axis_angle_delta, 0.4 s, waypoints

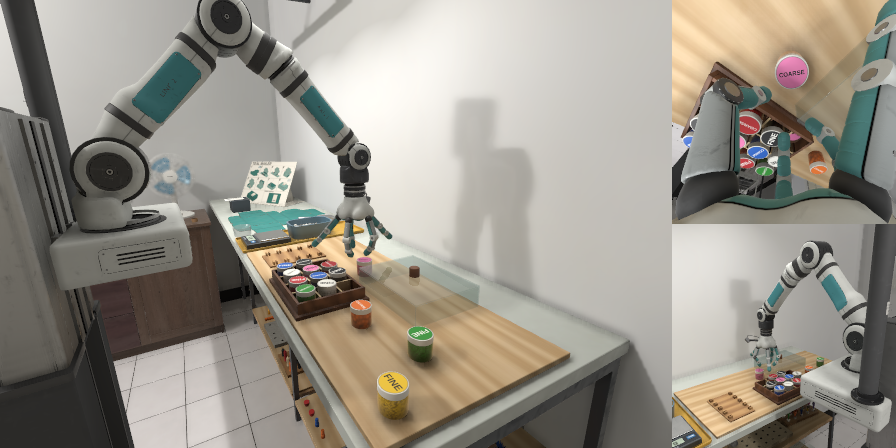R 588 -11 968, -1 0 -100, -29 -96 0, 58, tips 0 -37 146, 113 -36 129, 22 30 146, -22 30 147, -111 -36 131. Base. Camera 138 -745 1264, 45 85 -25, 88 -48 -4

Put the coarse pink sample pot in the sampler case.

position: 3.7 1.6 -1.9; rotation: 0.04 -0.09 1.00 6.5; gripper: 5.8; thumb: 0.0 0.0 0.0; index: 0.0 0.0 0.0; middle: 0.0 -0.1 0.0; ring: 0.0 0.0 0.0; little: -0.2 -0.1 -0.2
base: 0.1 0.0 0.0
